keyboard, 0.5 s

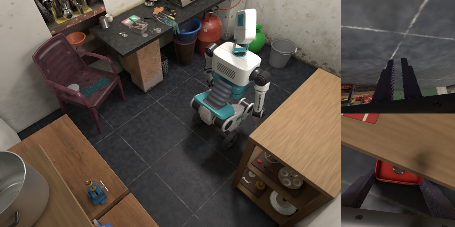R 810 2019 1146, 41 88 -26, -54 0 -84, 90. L 504 1938 1743, 68 67 -30, 41 0 91, 14. Base. Camera 2040, -4 79 62, 100 5 0

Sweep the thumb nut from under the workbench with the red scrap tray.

R> d22 w27 q5 x3
